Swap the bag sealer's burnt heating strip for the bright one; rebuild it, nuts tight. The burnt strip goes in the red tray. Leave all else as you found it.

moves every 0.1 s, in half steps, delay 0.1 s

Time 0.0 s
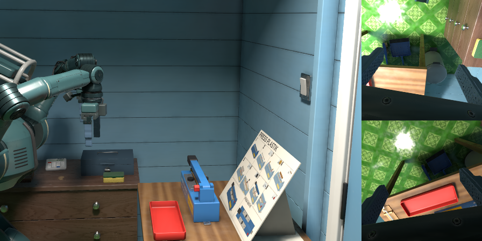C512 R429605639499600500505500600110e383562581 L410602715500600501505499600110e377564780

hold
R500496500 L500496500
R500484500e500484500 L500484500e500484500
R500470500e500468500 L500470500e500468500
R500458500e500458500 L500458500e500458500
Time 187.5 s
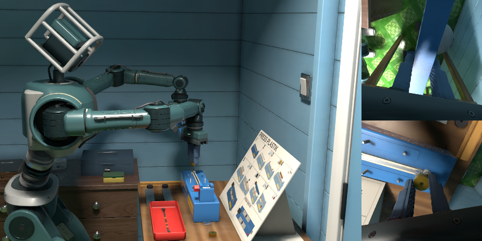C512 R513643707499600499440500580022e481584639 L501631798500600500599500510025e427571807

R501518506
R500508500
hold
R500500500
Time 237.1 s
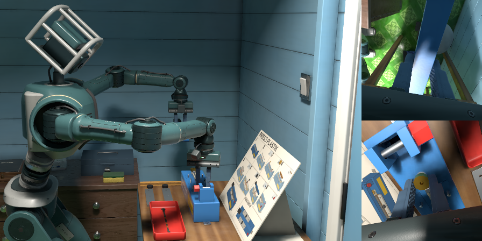C512 R520650655499600500401499515022e475588594 L501631798500600499599500510025e427572807

R500500498500492500511
R500500498500450500500
R500500500500404500500
R498498502500384500500
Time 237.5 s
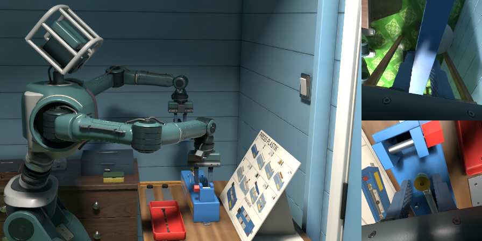C512 R520650654499600500401499489033e475588594 L501631798500600500599500510025e427572807

R498498502500382500500
R500500500500382500500e502494502
R500500498500380500500
R500500500500380500500
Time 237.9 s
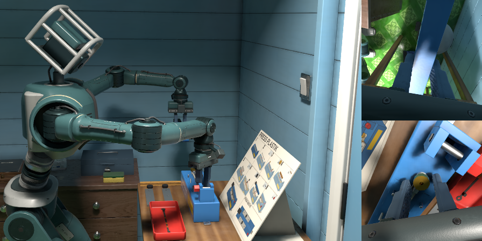C512 R520650654499600499445499416033e475588594 L501631798500600499599500510025e427572807

R500500500500380500500
R500500500500382500500
R500500500500382500500
R500500500500382502500
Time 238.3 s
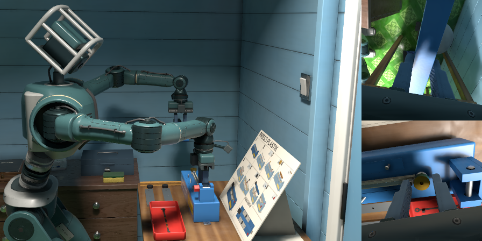C512 R520650655499600500531500405033e475588594 L501631798500600499599500510025e427572807

R500500500500380502500
R500500500500380500500e502492500
R500500500500380500500
R500498500500380500500
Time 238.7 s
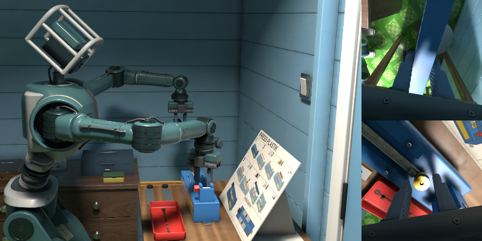C512 R520650654499600499594501465033e475588594 L501631798500600500599500510025e427572807

R500500500500380500500
R500500498500382500500
R498500500500382500500
R500500500500382502500
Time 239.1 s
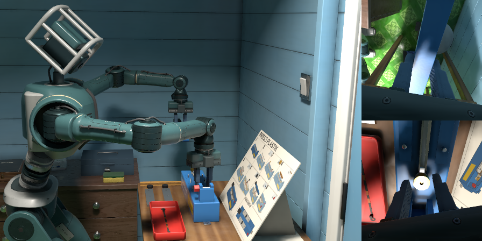C512 R520650654499600499586501551033e475588594 L501631798500600499599500510025e427572807

R500500500500382502500
R500500500500380500500
R500500498500380500500
R500500498500382500500e500492498
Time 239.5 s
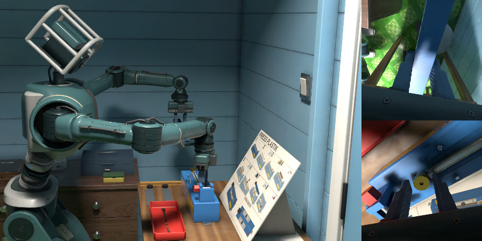C512 R520650655499600500513500599033e475589594 L501631798500600499599500510025e427572807

R500500500500400500467
R500498500500480500500
R500500500500568500500
R500500500500610500500
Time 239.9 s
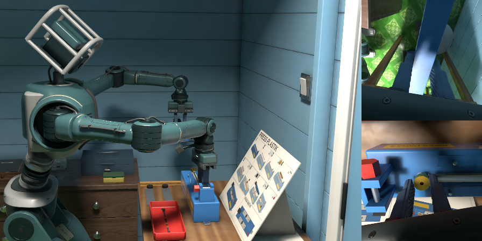C512 R520650654499600500475500597024e475588594 L501631798500600499599500510025e427572807

R500500500500618500500
R500500500500620500500
R500500500500620500500
R500500500500620500500
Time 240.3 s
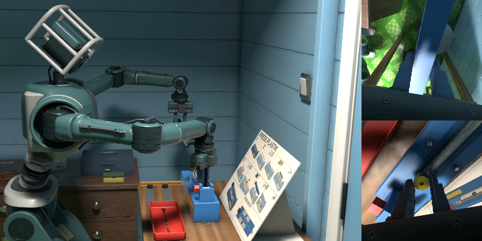C512 R520650655499600500559501581023e475588594 L501631798500600499599500510025e427572807

R500500500500620498500
R500500500500618498500e502494502
R500500500500620500500
R500500500500620500500
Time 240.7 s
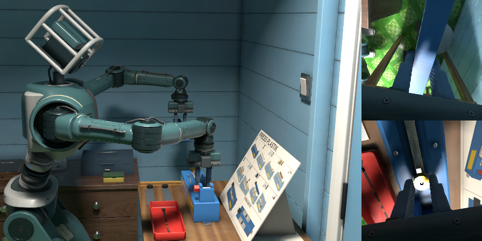C512 R520650655499600500599501515023e475588594 L501631798500600500599500510025e427572807

R500500500500620500500
R500500500500618498500
R500500500500618498500
R500500500500618500500e502494502
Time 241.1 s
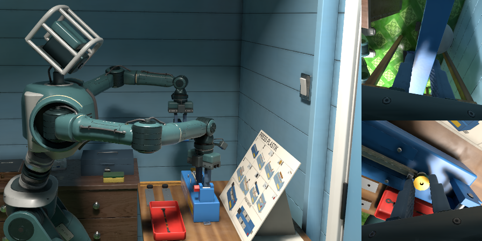C512 R520650655499600500566500425023e475588594 L501631798500600500599500510025e427572807

R500500500500620500500
R500500500500618500500
R500500500500618498500
R500500500500618498500
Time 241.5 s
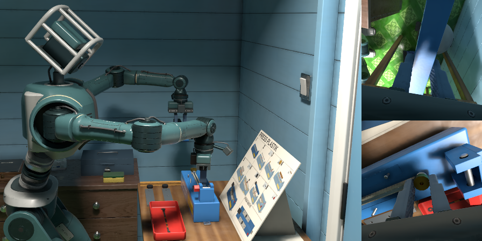C512 R520650654499600500493500400023e475588594 L501631798500600500599500510025e427572807

R500500500500618500500
R500500500500620500500
R500500500500620500500
R500500500500620500500e502494502
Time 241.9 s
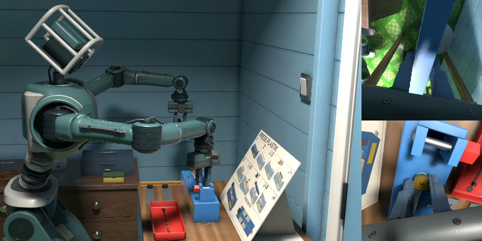C512 R520650654499600499412499452023e475588594 L501631798500600500599500510025e427572807

R500500500500610500500
R500500500500570500500
R500498500500524500500
R500498500500504500500
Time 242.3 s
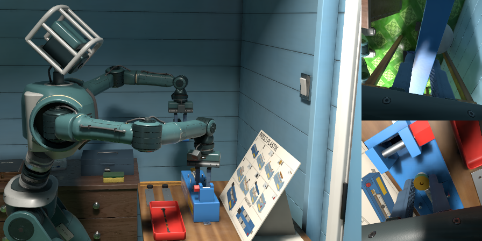C512 R520650654499600499401499514023e475588594 L501631798500600500599500510025e427572807

hold
R500498500500492500510
R500498500500452500500
R500498500500410500500
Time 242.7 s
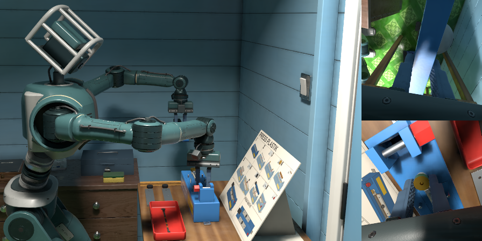C512 R520650655499600499400499508028e475588594 L501631798500600499599500510025e427572807

R498502500500392500500
R498502500500386500500
R500500498500386502500
R500500498500388502500
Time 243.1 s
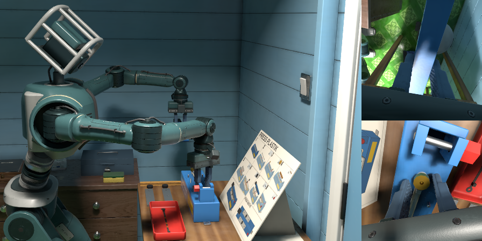C512 R520650655499600499426499433033e475588594 L501631798500600499599500510025e427572807

R500500500500386500500
R500500500500386500500e502492500
R500500500500386500500
R500498500500388500500
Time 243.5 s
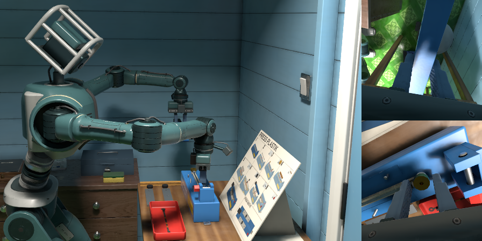C512 R520650654499600499501499400033e475588594 L501631798500600500599500510025e427572807

R500500500500386500500
R500500500500386500500
R500500500500386502500
R500500500500388502500
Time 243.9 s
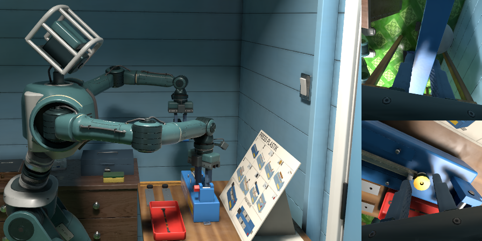C512 R520650655499600499569500428033e475588594 L501631798500600499599500510025e427572807

R498500500500388500500
R498500498500386500500
R500500498500386500500
R502500500500386502500
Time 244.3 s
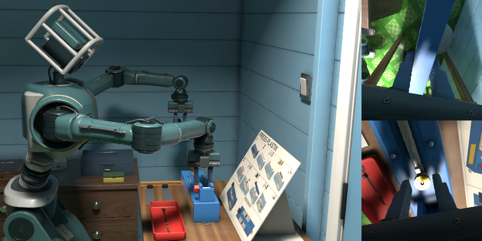C512 R520650654499600499599501515033e475589594 L501631798500600499599500510025e427572807

R500500500500386502500e500494500
R500498500500386500500
R500498500500388500500
R500500500500386500500
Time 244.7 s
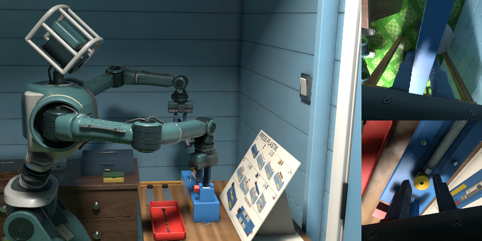C512 R520650654499600499553501584033e475588594 L501631798500600499599500510025e427572807

R500500500500386500500
R500500500500388502500
R500500500500386502500
R500500500500402500467
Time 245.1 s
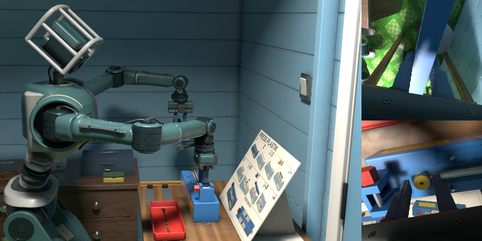C512 R520650655499600500472500596033e475589594 L501631798500600499599500510025e427572807

R500500498500482500500
R498500498500562500500e502494502
R498500500500562500500
R498500500500526500500
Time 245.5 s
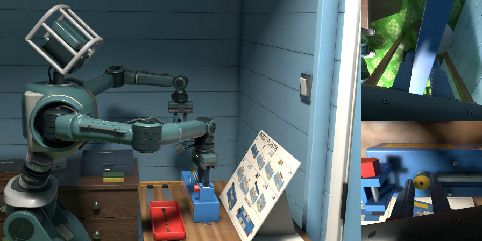C512 R520650655499600500471500596024e475588594 L501631798500600499599500510025e427572807

hold
hold
R498500500500548500500
R498500500500598500500
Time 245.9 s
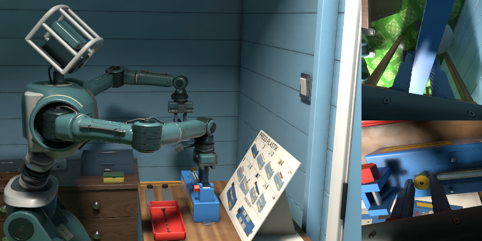C512 R520650655499600500481500598023e475588594 L501631798500600499599500510025e427572807

R498500500500616500500
R498500500500620500500
R498500500500620500500
R498500500500620500500
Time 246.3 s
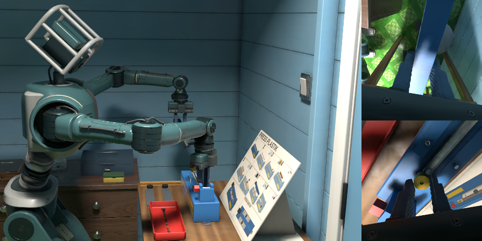C512 R520650654499600500563501578023e475588594 L501631798500600500599500510025e427572807

R500500500500620500500e502492502
R500500500500618500500
R500500500500620500500
R500500500500620500500
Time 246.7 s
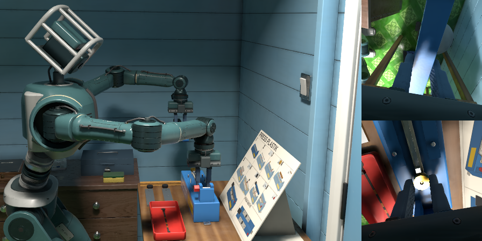C512 R520650654499600500600501500023e475588594 L501631798500600499599500510025e427572807

R500500500500620498500
R500500500500620498500
R500500500500620500500
R500500500500620500500
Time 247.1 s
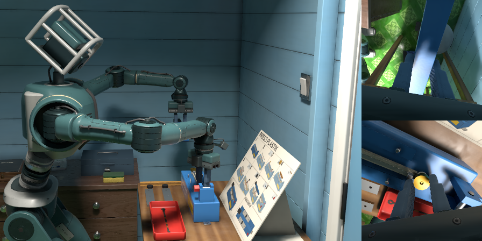C512 R520650654499600500562500421023e475588594 L501631798500600500599500510025e427572807

R500500500500620498500
R500500500500618498500e502492500
R500500500500620500500
R500500500500616500500
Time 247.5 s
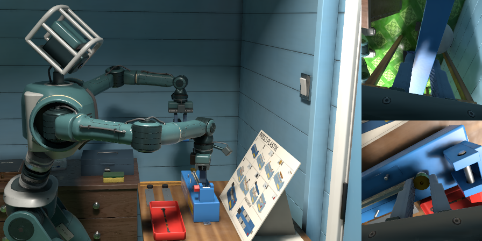C512 R520650655499600500477500403023e475588594 L501631798500600499599500510025e427572807

R500500500500596500500
R500500500500578500500
R500500500500570500500
R500500500500566500500
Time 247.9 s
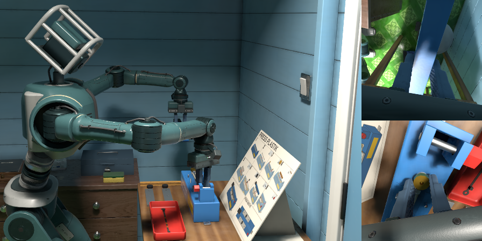C512 R520650655499600500420499440023e475588594 L501631798500600499599500510025e427572807

R500500500500566500500
R500500500500568500500
R500500498500568500500
R500500498500564500500
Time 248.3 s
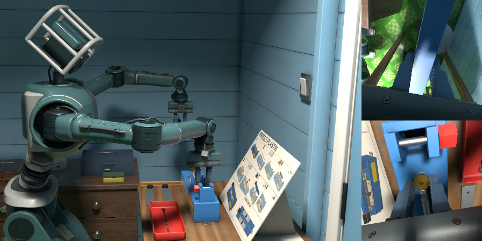C512 R520650655499600500401499485023e475588594 L501631798500600499599500510025e427572807

R500500498500550500500
R500500500500492500500
hold
hold
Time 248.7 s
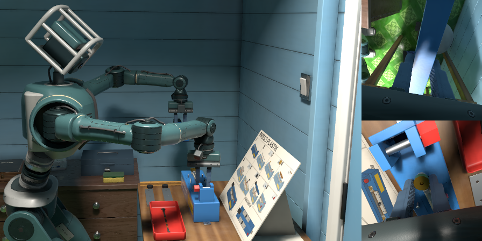C512 R520650654499600500400499504024e475589594 L501631798500600499599500510025e427572807

hold
hold
R500500500500498500510
hold
hold
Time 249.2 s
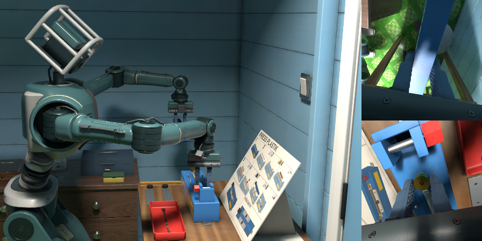C512 R520650654499600500400499499030e475589594 L501631798500600500599500510025e427572807

hold
R500498500
R500488500
R498474502500498500497
R487470517500476500500
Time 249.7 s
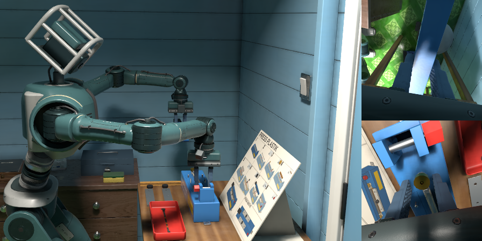C512 R520649655499600500400499499034e475588594 L501631798500600500599500510025e427572807

R475472534500448500500
R466482547500420500500
R463492554498402500500
R463502554498392500500
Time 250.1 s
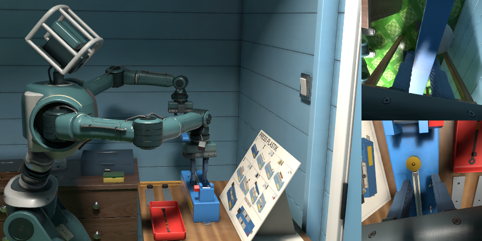C512 R515644661499600500407499463031e476586597 L501631798500600500599500510025e427572807

R463504554500388500500
R463506554500390500500
R463506554500390500500e511498537
R463508554500390500500e509498533
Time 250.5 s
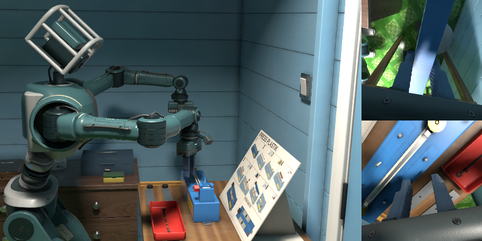C512 R507644673500600499464499407031e479587603 L501631798500600500599500510025e427572807

R465508553500390500500e510498539
R465510553500392500500e510506541
R463510554500390500500e508508541
R462512552500390500500e508508541
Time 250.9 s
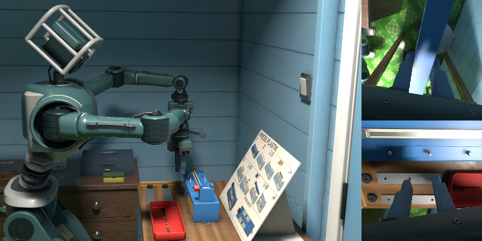C512 R499646685500600499544499410031e481586612 L501631798500600500599500510025e427572807

R463512554500390500500e506506544
R463512554500390500500
R464514551500390500500
R464516551498390500500
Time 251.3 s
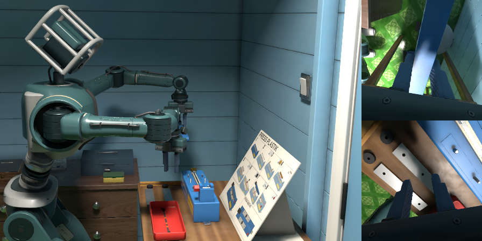C512 R491649696501600500596499473031e482588621 L501631798500600500599500510025e427572807

R463516554498390500500
R463516554500390502500
R464518551500390502500
R464520551500388500500
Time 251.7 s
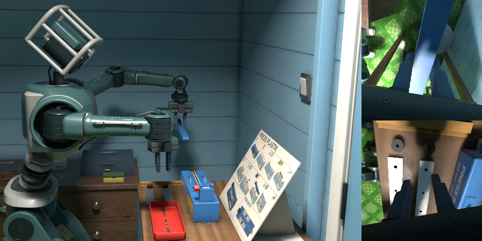C512 R483652708500600500585500552031e482590632 L501631798500600500599500510025e427572807

R464522551498390500500
R466524549498394500500
R468526545500404500500
R475530536500436500500
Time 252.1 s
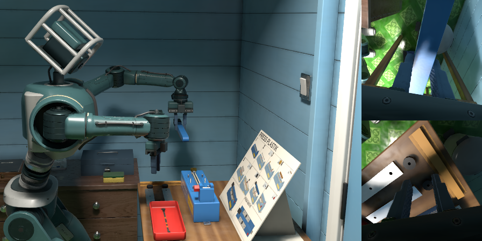C512 R476656718499600499529501596031e480592644 L501631798500600500599500510025e427572807

R482532528500468500500
R491526513
R496518504
R500510500
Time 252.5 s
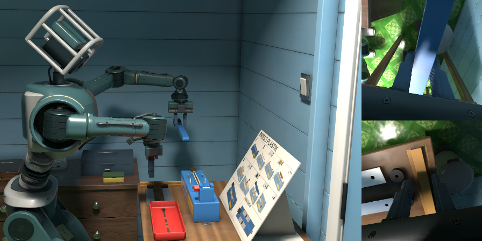C512 R471663725499600499489501599031e478596651 L501631798500600499599500510025e427572807

hold
hold
hold
R500514498
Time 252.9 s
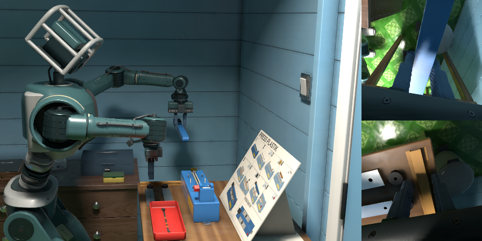C512 R471664725499600500489500599031e477596651 L501631798500600499599500510025e427572807

R498526498500498500500
R498528500
R498524500
R500516500
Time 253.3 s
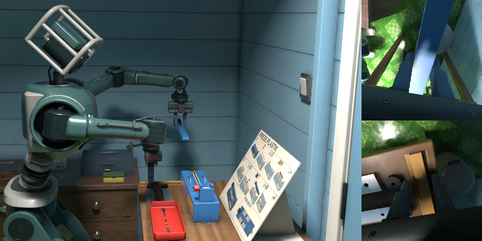C512 R471669725499600499488500599031e477599651 L501631798500600499599500510025e427572807

hold
hold
R498500500500500500469
hold
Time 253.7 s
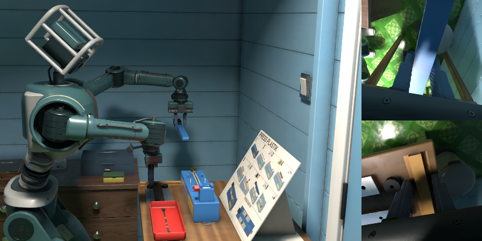C512 R471671725499600500488500599031e477600651 L501631798500600499599500510025e427572807

R500500500
hold
hold
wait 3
R500486500
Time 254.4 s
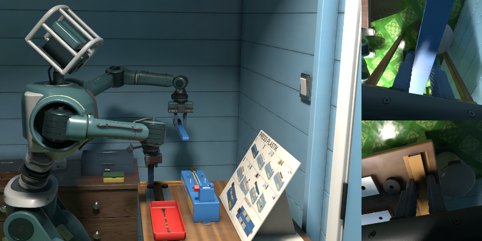C512 R471671725500600500488500599016e477600651 L501631798500600499599500510025e427572807

R500470500
R500446500
R500426498
R502412496500502500500
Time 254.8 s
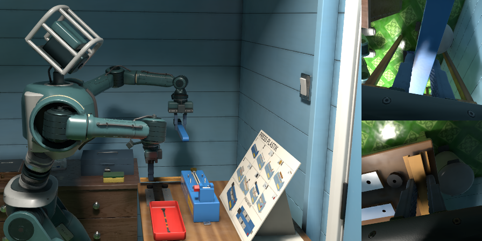C512 R471664725500600500488500599016e477596651 L501631798500600499599500510025e427572807

R511408491500506502500
R538428473500528502500
R564454452500552500500
R577476443500574500500
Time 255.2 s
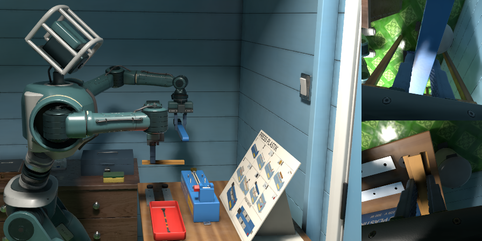C512 R474646722499600500497500600016e479587647 L501631798500600499599500510025e427572807

R581486441500584500500
R583492438500590498500
R583496438500590498500
R581502441500590500500
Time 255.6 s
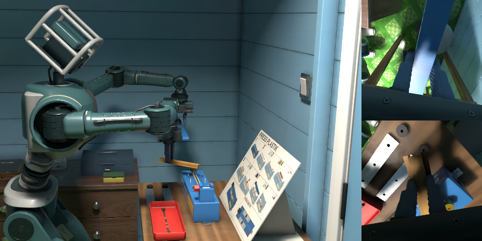C512 R492643710499600500555500584016e482585635 L501631798500600499599500510025e427572807

R575504443500586500500
R568508450500582500500
R557510459500570500500
R543516468498546498500
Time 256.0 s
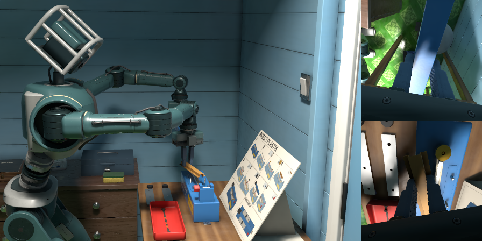C512 R508644697499600500594501533016e482585627 L501631798500600499599500510025e427572807

R530518477500520498500
R515518489
R504514496500500500500
R500508500
